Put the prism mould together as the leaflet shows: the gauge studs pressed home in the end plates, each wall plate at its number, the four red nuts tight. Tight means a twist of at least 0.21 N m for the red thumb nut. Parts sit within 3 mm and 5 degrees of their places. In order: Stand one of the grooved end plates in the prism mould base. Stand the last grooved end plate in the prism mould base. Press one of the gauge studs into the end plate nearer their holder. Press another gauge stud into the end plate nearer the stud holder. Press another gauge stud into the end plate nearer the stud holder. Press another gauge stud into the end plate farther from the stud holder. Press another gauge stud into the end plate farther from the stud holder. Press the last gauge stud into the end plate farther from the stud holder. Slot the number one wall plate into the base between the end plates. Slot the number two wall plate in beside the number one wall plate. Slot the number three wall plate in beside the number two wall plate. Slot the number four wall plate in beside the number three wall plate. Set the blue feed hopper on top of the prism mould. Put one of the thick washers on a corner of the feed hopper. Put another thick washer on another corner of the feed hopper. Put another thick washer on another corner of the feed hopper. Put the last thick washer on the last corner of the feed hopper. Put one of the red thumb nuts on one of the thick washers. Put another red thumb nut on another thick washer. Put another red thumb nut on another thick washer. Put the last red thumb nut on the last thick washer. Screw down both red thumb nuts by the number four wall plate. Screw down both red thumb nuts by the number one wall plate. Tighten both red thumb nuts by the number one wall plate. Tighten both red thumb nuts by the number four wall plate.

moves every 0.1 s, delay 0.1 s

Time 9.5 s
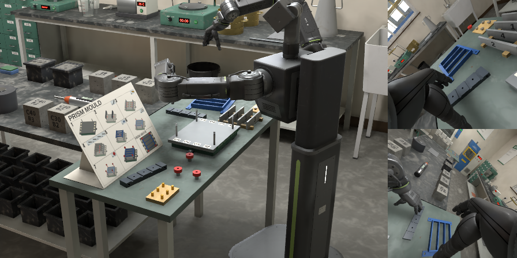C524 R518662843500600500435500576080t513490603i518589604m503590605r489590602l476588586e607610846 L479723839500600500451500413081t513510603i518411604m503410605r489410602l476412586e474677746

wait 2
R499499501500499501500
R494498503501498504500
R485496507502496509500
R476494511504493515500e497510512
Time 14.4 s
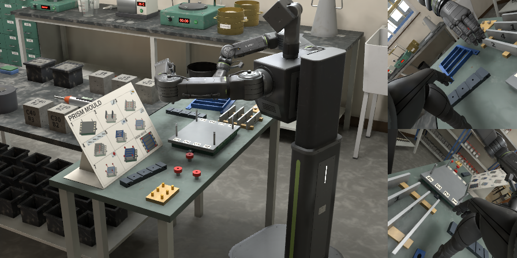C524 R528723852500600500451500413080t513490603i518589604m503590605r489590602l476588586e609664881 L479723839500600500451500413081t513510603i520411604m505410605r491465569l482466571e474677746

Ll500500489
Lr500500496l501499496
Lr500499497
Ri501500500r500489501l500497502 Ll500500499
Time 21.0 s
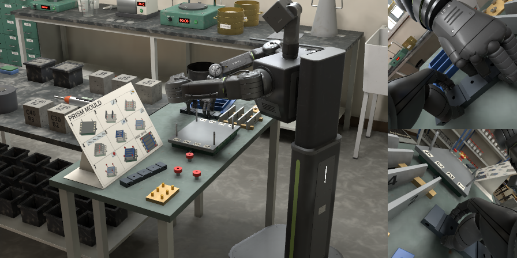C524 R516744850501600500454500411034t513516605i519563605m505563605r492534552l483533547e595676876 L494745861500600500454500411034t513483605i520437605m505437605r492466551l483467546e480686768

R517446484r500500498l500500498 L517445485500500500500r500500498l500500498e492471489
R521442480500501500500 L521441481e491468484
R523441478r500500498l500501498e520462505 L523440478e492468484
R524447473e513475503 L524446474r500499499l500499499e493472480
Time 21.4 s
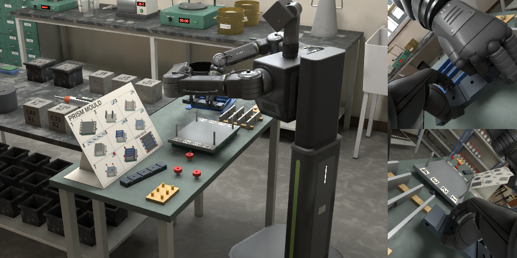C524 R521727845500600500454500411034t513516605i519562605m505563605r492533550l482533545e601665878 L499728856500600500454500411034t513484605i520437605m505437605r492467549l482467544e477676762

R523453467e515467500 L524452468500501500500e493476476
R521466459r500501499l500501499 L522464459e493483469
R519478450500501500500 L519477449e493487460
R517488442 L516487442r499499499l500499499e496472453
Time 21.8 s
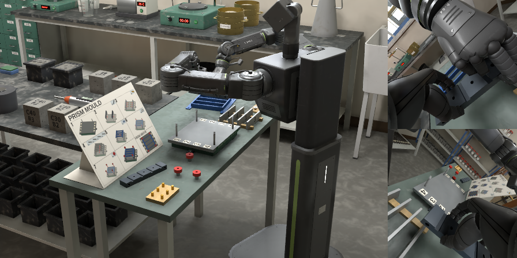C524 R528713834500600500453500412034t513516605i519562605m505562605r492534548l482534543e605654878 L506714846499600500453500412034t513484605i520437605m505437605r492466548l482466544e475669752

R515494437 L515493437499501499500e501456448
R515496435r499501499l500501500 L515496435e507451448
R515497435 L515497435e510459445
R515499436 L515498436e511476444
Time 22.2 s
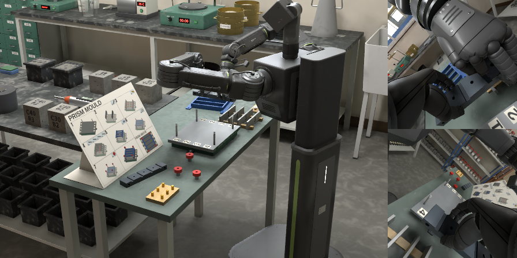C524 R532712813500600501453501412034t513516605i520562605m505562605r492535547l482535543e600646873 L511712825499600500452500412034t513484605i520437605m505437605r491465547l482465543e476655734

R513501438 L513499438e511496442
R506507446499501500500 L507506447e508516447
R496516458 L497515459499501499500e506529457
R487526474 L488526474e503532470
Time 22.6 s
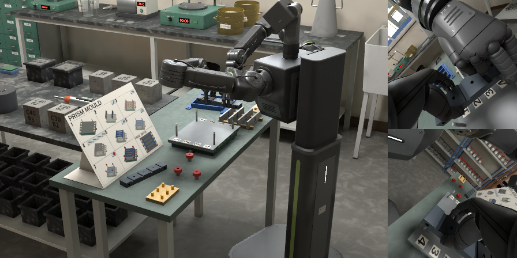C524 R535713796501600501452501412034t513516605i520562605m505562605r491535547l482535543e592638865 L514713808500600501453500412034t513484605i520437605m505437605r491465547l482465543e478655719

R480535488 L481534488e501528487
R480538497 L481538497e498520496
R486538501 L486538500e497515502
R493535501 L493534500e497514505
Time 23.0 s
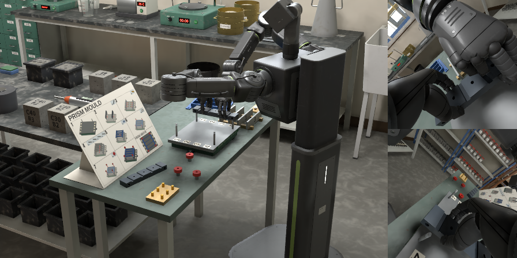C524 R529725789501600500452501412034t513516605i519562605m505562605r491535547l482535543e580643858 L508725802501600500452500413034t513484605i520437605m505437605r491465547l482465543e478665712

R498530500 L499529499
R500523499e491517498 L501521499
R501515500e495515501 L502514500
R501510500t502520495i499490498m500490497e497512502 L502507500
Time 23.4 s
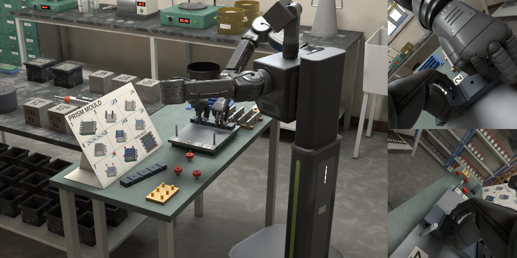C524 R528735789501600500452501412034t513516605i519562605m505562605r491535547l482535543e576649857 L506735801501600499452500412034t513484605i520437605m505437605r491465547l482465543e478669714

Rt499500500i500499500m500499500e499507502 L502502500
Rt500499500i500501500m500501500
Rt500499500i500502500m500502500
Rt500499500i500502500m500502500
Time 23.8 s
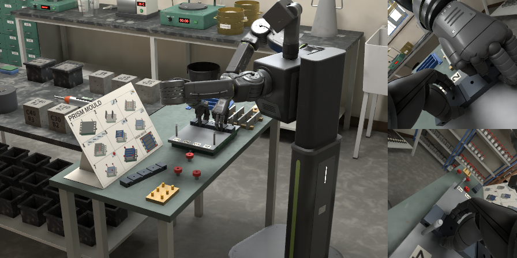C524 R528737790500600500452500412038t513513605i520564605m505564605r491535547l482535543e576650857 L506737802500600500452500412034t513484605i519437605m505437605r491465547l482465543e478669714

Rt500498500i500503500m500503500
Rt500491499i500508500m500508500r500499503l500498502
R502500499t500493499i500507500m500507500l500499502
Rt500496500i500503500m500503500r500499506l500498504
Rt500501500
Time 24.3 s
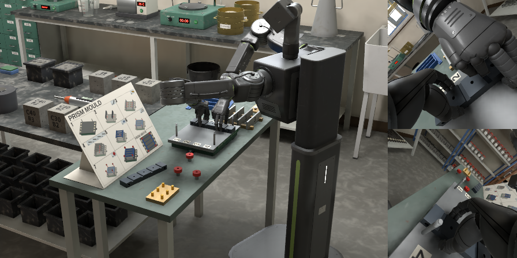C524 R528737790500600500452500412053t513506604i520572605m505572605r491534550l481534545e576650857 L506737802500600499452500412034t513484605i519437605m505437605r491465547l482465543e478669714

R502497500l500500501
R502493500r500500502l501500501
R502487500499500501500t500506500i500495500m500495500r500500502l501500503 L501498499502500500500
R502482500498500502500 L501497499504500499500
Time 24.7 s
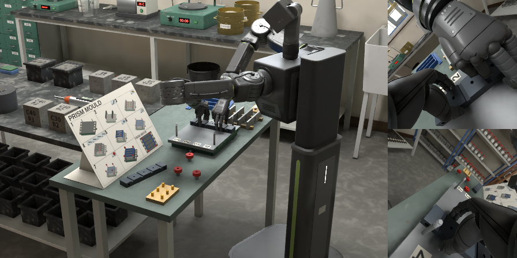C524 R528736790500600500452500412050t513508604i520571605m505571606r491534554l482533547e576649857 L506737802501600500452500412034t513484605i519437605m505437605r491465547l482465543e478669714

R502481502495500504500t500505500i500495500m500495500 L500497497508500496500
R504484504490500505500t500504500i500495500m500495500 L500496496512500493500
R505488505486500507500t500504500 L500495495515500491500
R505493506482500509500t500508499i500496499m500496498 L499495494518500490500
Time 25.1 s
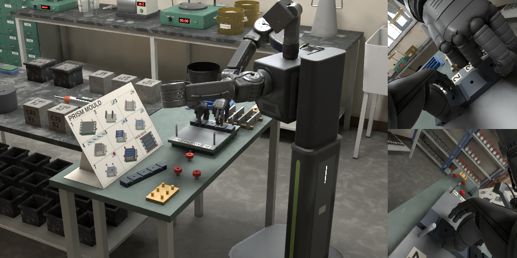C524 R528730790496600493452492413037t513514604i520564605m505564606r491534555l482533550e582652864 L506737801506599509452511413034t513484605i519437605m504437605r491465547l482465543e480672708

R505496506480500511500t500501500i500499500m500499500 L499495494520500489500
R506499507480500511500t500507499i500496499m500496499 L498496493521500489500
R506500507480501511500t500498501i500500501m500501501 L497497493521499489500
R506500507479501512500i500501500 L497497493521499489500
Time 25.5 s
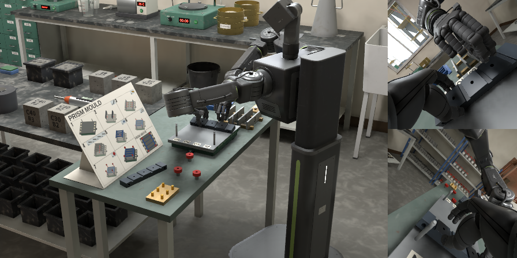C524 R529728791485595472455468417028t513520604i520560605m505560605r491534555l482533550e594672875 L506736800518594530454535418034t513484605i519438605m504438605r491465547l482465543e484676699

R506500507479500512500 L497498493520499489500
R506501507479500512500 L497498494519500490500
R505501507480500511500 L497498495517499491500
R505502507481500511500 L497498496514499493500
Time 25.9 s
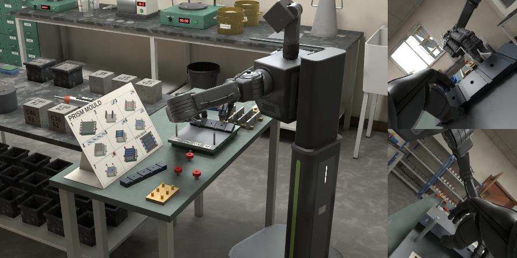C524 R530728793473583451460444428033t513517605i520562605m505562605r491534555l482533550e609699877 L505735798529582550460557428034t513484605i519438605m504438605r491465547l482465543e486678696

R504501506483500509500 L498498498510499495500
R504501504487501507500
R503500503491501505500
hold
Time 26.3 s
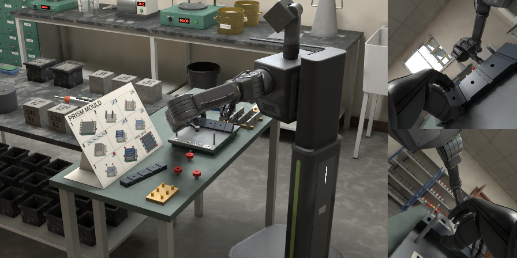C524 R531728795465570437466428439033t513517605i520562605m505562605r491534555l482533550e617713872 L504735798533574558464567435034t513484605i520438605m505438605r491465547l482465543e486678696

hold
R501500500
hold
hold
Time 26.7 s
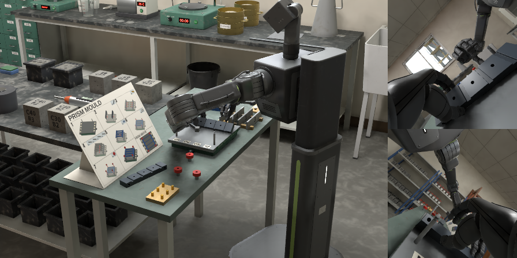C524 R531728795464567435467426441033t513517605i520562605m505562605r491534555l482533550e618715871 L504735798533574558464567435034t513484605i520438605m505438605r491465547l482465543e486678696

R499502497500499500500
R498506493
R495511489499498500500 Lt502462485i498519495r500499499
R494513487
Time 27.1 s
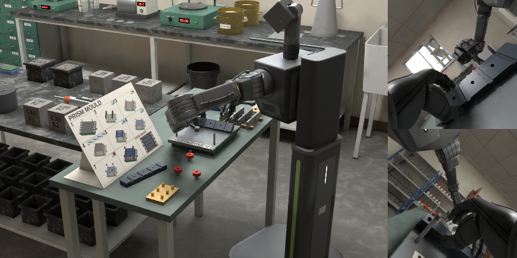C524 R530729794465567435468426441033t513517605i520562605m505562605r491534555l482533550e616716870 L504735798533574558464567435034t514484605i520438605m505438605r491465547l482465543e486678696

R494512487
R496510490t500504500i500498501m500497500
R498506493t500506500i500496501m500495500
Rt500506500i500495500m500495500
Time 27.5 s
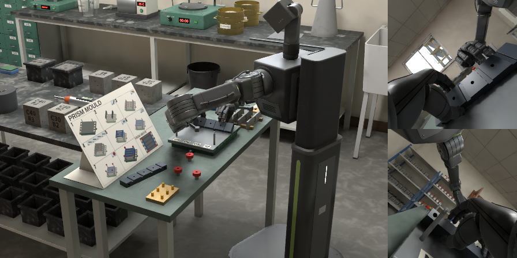C524 R528733790465567434468425441030t513519605i520562606m505561605r491534555l482533550e614719867 L504735798533574558464567435034t513484605i519438605m505438605r491464547l482465543e486678696

R501501498t500506500i500493500m500495500
Rt500505500i500493500m500495500
Rt500502500i500494500m500495500
Rt500500499i500493500m500495500
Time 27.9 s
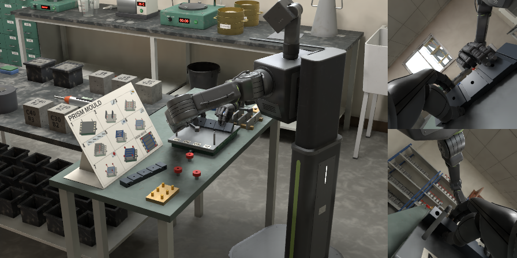C524 R528734789465567434468425441018t513524605i520555606m505555606r491534555l482533550e613719867 L504735798533574558464567435034t513484605i519438605m505438605r491464547l482465543e486678696

Rt501509497i500495498m500497498
Rt502524492i498489496m500491496r500500498l500500498
R501500500t504535483i497483492m500485492
Rt505537480i497480491m499483491r500500497
Rl501500498
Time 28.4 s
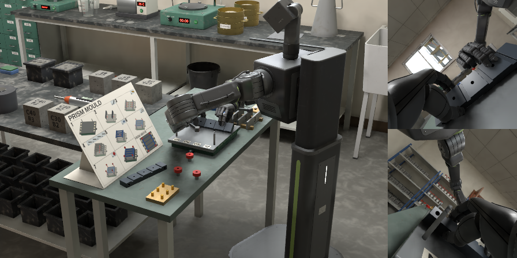C524 R528734789465567434468425441014t513526604i520552606m506553605r491534554l482533548e613719867 L504735798533574558464567435034t513484605i519438605m505438605r491464547l482465543e486678696

Rt505536481r500500498
Rr500500498l501501498 L502499501t500479495i499510498m500510497
Rm502485492r500500498l500500498 L502498501t500501500i500501500m500501500
L502497501i500499500m500499500
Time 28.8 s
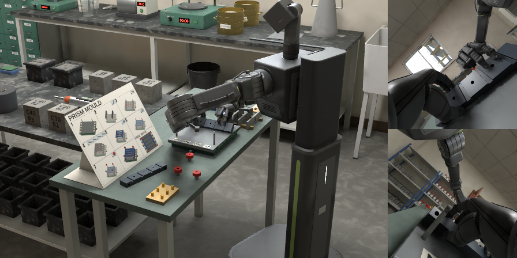C524 R527734789465567434468425441013t513525605i526551605m502551604r492534551l482534546e613719867 L504735798533574558464567435035t513485605i519438606m505438606r491464547l482465543e486678696

Rt505538480r500500498l500500498 L501496500t500501500i500498500m500499500
L500494498t500501500i500498500m500498500
Ri491481491m501487494r500501498 L499492495t500502500i500497500m500497500
R501499498502499500500 L499490493t500507499i500493499m500493499r500501503l500501503
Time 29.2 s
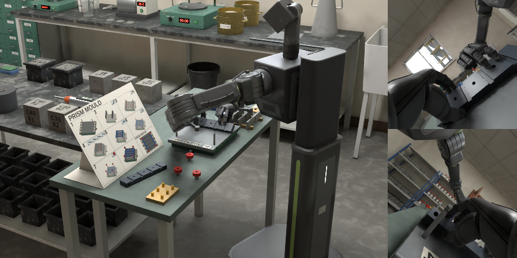C524 R527734789465567434468425442014t514524605i525550605m504551604r492534549l482534544e613719867 L504734798533574558465567435040t513488605i519435606m505436606r491464547l482465543e487678696

R501498498504500499500 L498490492t499505499i500496499m500496499
R500497497507500497500i500482492m498488494r500501499l500501499 L498491494t499502500i501498500r500502506l501501505
R499496496511500494500 Lt500498500r500500504l500500503
R498496494515499492500 L500497499498500501500t500493500i501505500m501505500r500501505l501501504
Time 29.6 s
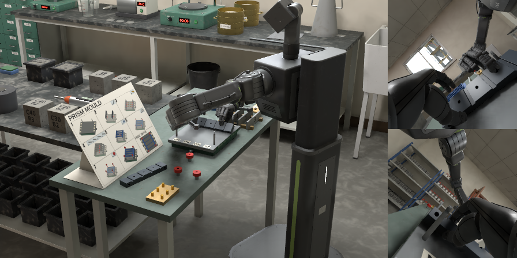C524 R527734789467570437467429438014t514524605i521551605m506551604r492535548l482534543e610714869 L503731795533574559465567435050t513493604i520431605m505431605r492466551l482466547e489677693

R498495493518499491500e462438517 L502499499496500502500t500494500i500505500
R498495492520500490500e457428512 L502499499492500505500t500495500i500505500
R498496492521500490500t503539479i492481491m499488495r500501499e453418504 L503499500487500507500t500491500i499504500m500503500
R498496492521500490500 L502499501483500510500t500499500i500501500m500501500
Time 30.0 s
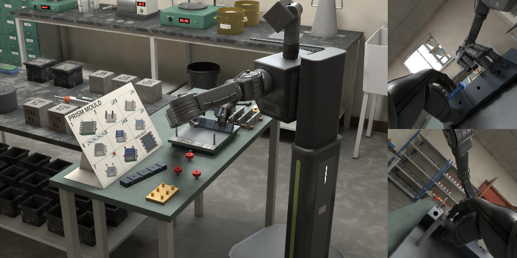C524 R526733787475585453460447425014t515524605i525550605m506551604r492535547l482535543e597692874 L503731795531578554462562431038t513486604i520436605m506436605r492466555l482467550e489676692

R498497493521499490500 L502499502480500511500t500493499i500504499m500504499
R497498493521500489500t505538479i500481492 L501499502479499512500t500502500i500499500m500499500
R496498494521500489500 L501500502478499512500
R497499494520500490500m499486493 L502500502478499512500
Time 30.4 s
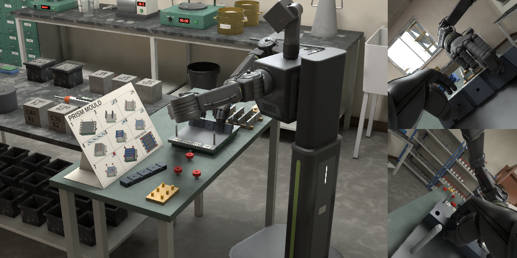C524 R525733785487596474455471415013t514526604i522552605m506552605r492536547l482535543e581663866 L503731795520592535456540420032t513482604i520438605m506438605r492466555l482467550e488676694

R499499493519500490500t503537480i492479490e474455463 L502500502478498513500
R499500494517500492500e480472469 L502500502479498513500
R499499495513500494500e486486479 L501502502481498511500
R499499497508500497500i499479491m498484492 L500503502486499509500
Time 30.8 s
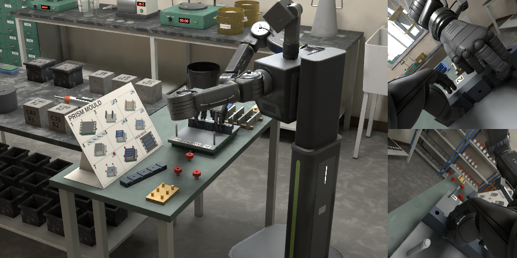C524 R525733783498600495453494412014t513527604i517553605m506553605r492536547l482535543e574651855 L503732795507599511453513413036t513484604i520437605m506436605r492466555l482467550e484675700

L500504501490499506500
L500503500t500495500i500505500m500504500
R500498500501500500500 L501502499
Li500505500m500504500
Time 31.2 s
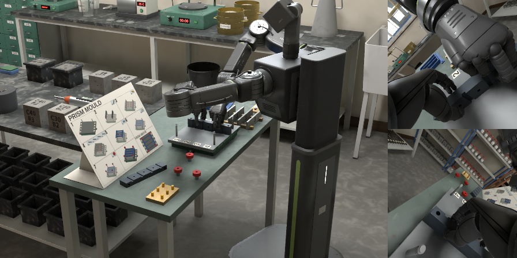C524 R525733783500600500453500412014t512527604i514553605m503553605r492536547l482535543e573650854 L503733795501600500453501411031t513482604i520439605m506438605r492466555l482467550e482675703

Rm501483492 Lt500496500i500505500m500504500
Li500505500m500504500
Lt500497500i500505500m500504500
Lt500496500i500505500m500504500
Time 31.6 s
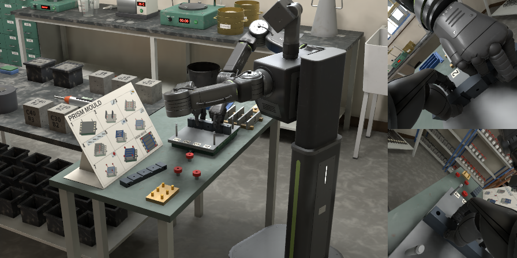C524 R524733783500600500454500411014t512527604i514553605m504553605r492536547l482535543e573650853 L503733795500600500454500411022t513478604i520445605m506443605r492466555l482467550e482675703

Li500499500m500504500
Rt504536481 Lt500496500i500499499m500504500
Lt500494498i499506498m499503499
R502499500 Lt502480493i498513497m499509496r500499498l500500498
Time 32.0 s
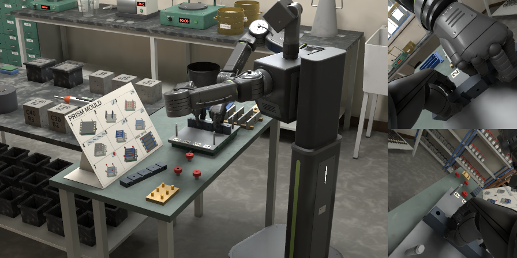C524 R524733783500600500454500411014t512526604i514553605m504553605r492536547l482535543e573650853 L503733795500600500453500411017t513475605i520445605m506445606r492466555l482467550e482675703

Lt504469485i498519494m499516492r500500497
Lt504466482i497520492m499517491
R502498500 Li497520491m499518491r500500498l501500498
R502494502 L503495502r500500498
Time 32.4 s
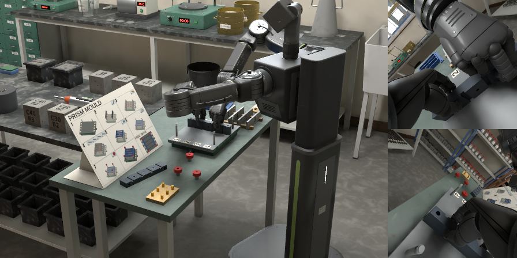C524 R524733783500600500453500412014t512527604i514553605m504553605r492536547l482535543e573650853 L503733795501600500453500411014t512473604i518447605m504447605r492466552l482467548e482675703

R503488505e508503511 L503489506r500500498l501499498
R505477511 L506478511t505466482r500500498l500500498
R508468516500501500500t503535481m500483491 L509468516500501500500
R510461519 L511460520i496520492r500500498l500500498
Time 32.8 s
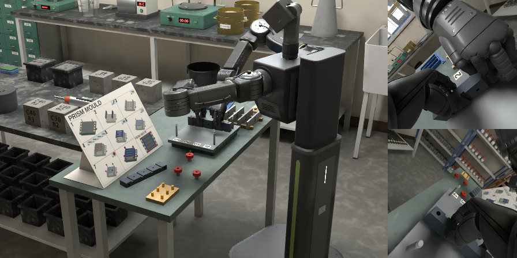C524 R525728786500600500453500412014t511526604i514553605m505553605r492536547l482535543e577649858 L504728798501600500453500411014t513474604i521448605m505447605r492466550l482467545e481674706

R511461521e519493514 L512461521e490488523
R512467522e526496521 L513468521e490488525
R512476522e525499520 L513477521e492489526
R511486518e520503516 L512486517t504465481i492520491m499516492r500499499l500499499
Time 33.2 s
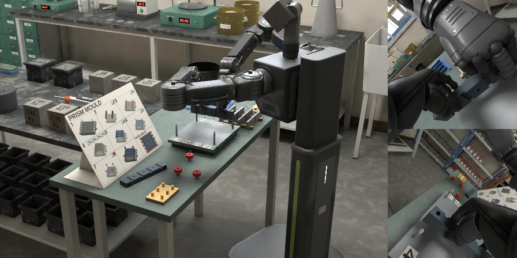C524 R529718793500600500453500412014t511526604i514553605m506553605r492536547l482535543e585646864 L507718805501600500453500412014t514474604i525448605m505448605r492466549l482467544e478671713

R508493514e514502511 L509492513
L506496507
R503498504 L504498503
R502498501500500500500 Li491521490r500499499l500499500
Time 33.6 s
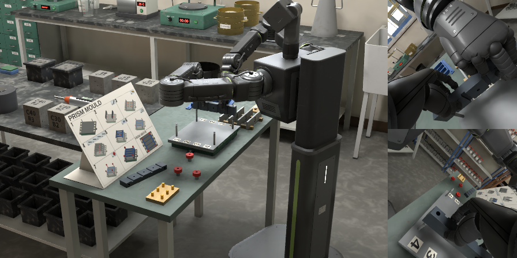C524 R530716796500600500453500412014t511526604i514553605m506553605r492536547l482535543e589647867 L509717808501600500453500412014t513474604i525448605m502448605r492466548l482466543e477670717

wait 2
L502498500500501501500
R501499500500501501500m498482490
R502500499 L502499500500501502500
R502501499500501502500 L503500500500501502500t505465481i493522489m502516491r499499500
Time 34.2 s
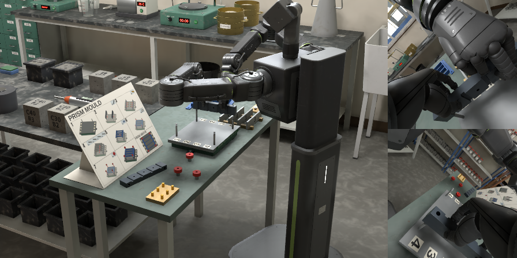C524 R530717797500600500452500412013t511526604i515552605m507553605r492536547l482535543e589647867 L509717809500600500453500412014t513474604i524448605m502448605r492465547l482465543e476670718

R502501499 L503500500
R502501499500501502500 L503499500500501501500
L502499501i498520491
R502501499 L502500500
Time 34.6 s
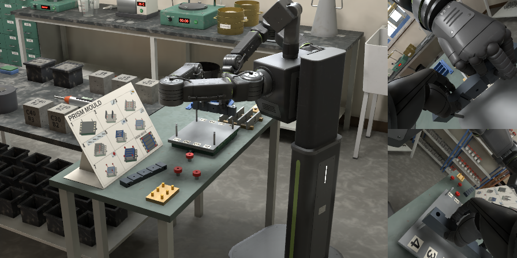C524 R530718797498600500451499413013t511526604i515552605m507552605r492536547l482535543e589646867 L509718809499600500451499413014t512474604i517448605m502448604r491464547l482465543e476670718

R502502499 L502502500
R502504500 L502504499i494522490
R501506500 L502506499
R501507500 L502508499
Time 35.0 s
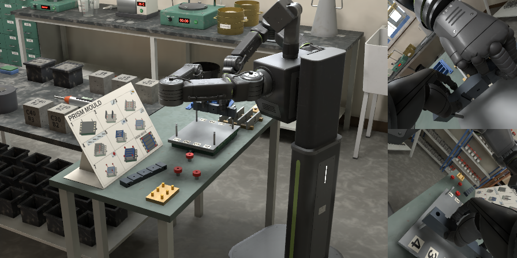C524 R531719796498600500451499413013t511526604i515552605m507552605r492536547l482535543e588646867 L509719809499600500452499413014t513475604i521449605m502448604r491464547l482465543e476670718

R502507500 L501507500
R502505500 L502505500t505464481i497521491
hold
hold
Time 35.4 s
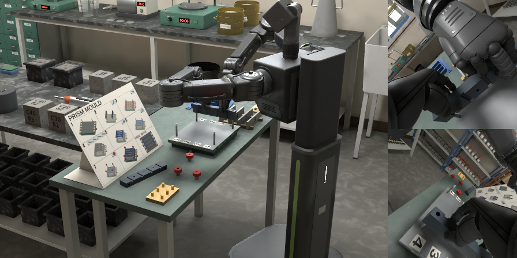C524 R531722796498600500451499413013t511526604i515552605m507552605r492536547l482535543e588647866 L509722809499600500451499413014t512475604i517448605m502448604r491464547l482465543e476671719

Lt505465481i502518492
hold
hold
Li496521490m502516492
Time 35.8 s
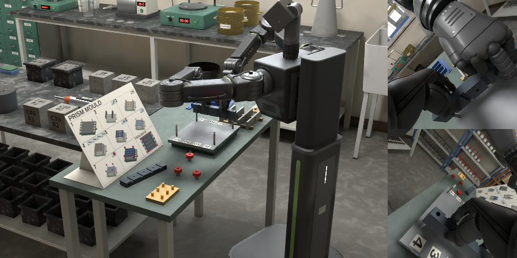C524 R530722796498600500451499413013t511526604i515552605m507552604r492536547l482535543e588647866 L509722809499600500452499413014t513475604i521449605m502448604r491464547l482465543e476671719

hold
R502500499 L503500499500501500500
R503500499500501500500 L503500499500502500500
L504500499t503464481i495522489
R503500498500501500500 L504500499500502500500
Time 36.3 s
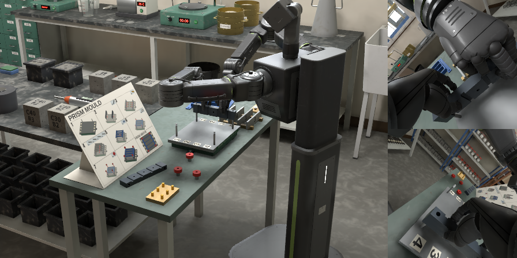C524 R531722796498600500450499413013t510526604i515552605m507552604r492536547l482535543e588646866 L509722809499600500451499413014t513475604i521449605m502449604r491464547l482465543e476671719

hold
R502501499 L502501500500500501500i498520491
R501500501500498500500 L500499500500498501500
Rt506537481m497482490 L500498500
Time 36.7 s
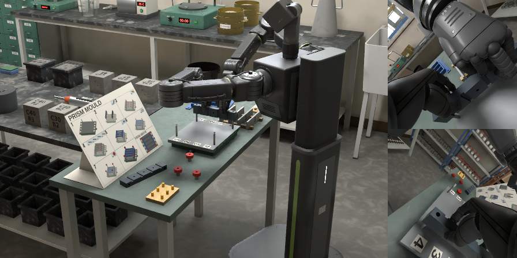C524 R531723796498600500450499413013t510526604i515552605m507552604r492536547l482535543e587647866 L510723809498600500451499413014t512475604i520449605m502449604r491464547l482465543e476672719

R501499501 L500499500
L501499500i497522490
hold
Li498521490
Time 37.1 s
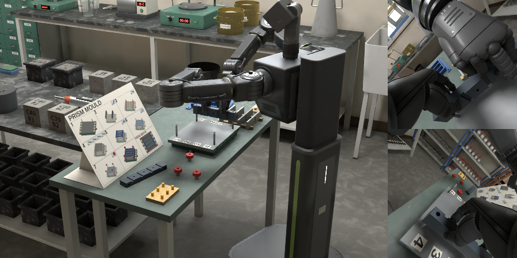C524 R531723796498600500451499413014t511526604i515552605m507552604r492536547l482535543e587648866 L510723809498600500451499413014t512475604i516448605m502448605r491464547l482465543e476672719

Li500519492
L500498500500500500500
hold
Lt503465481i504517493
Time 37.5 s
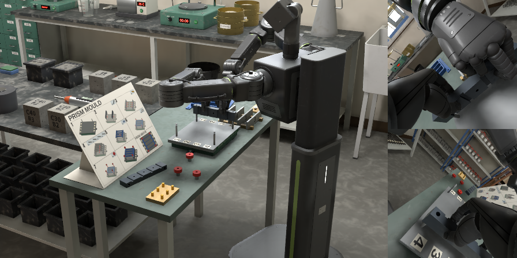C524 R531723796498600500451499413013t511526604i515552605m507552604r492536547l482535543e587648866 L510723809498600500451499413014t511475604i513448605m502448605r491464547l482465543e476672719

R502499500
R502501500 L501500500
R502503500 L502503500t502465482i499521491
R502508500 L502508500
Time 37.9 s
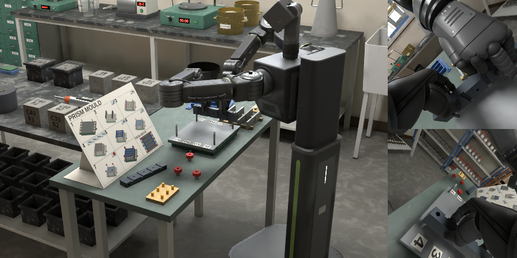C524 R531724796499600500451499413014t511526604i515552605m507552604r492536547l482535543e587648866 L509724809498600500451499413014t512474604i519448605m502448605r491464547l482465543e476672719

R502512500 L502512500
R502516500 L502515499i496522489
R502517500 L501516499
R502516500 L501515500
